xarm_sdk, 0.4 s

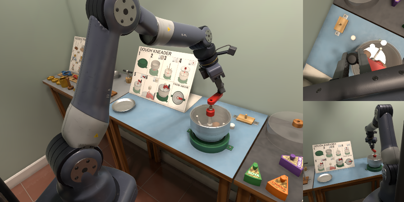R 517 -349 999, 14 -38 -92, -94 -33 -1, 21. Base. Camera -202 -328 1390, 79 30 -53, 29 -95 -11
arm.set_servo_cartesian([516.5, -349.3, 999.2, -179.6, -23.7, -70.9])
arm.set_gripper_position(161)
base.move(0.0, 0.0, 0.0)

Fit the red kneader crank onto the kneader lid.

arm.set_servo_cartesian([516.6, -348.5, 983.7, -179.6, -23.7, -70.9])
arm.set_gripper_position(0)
base.move(0.1, 0.1, 0.0)
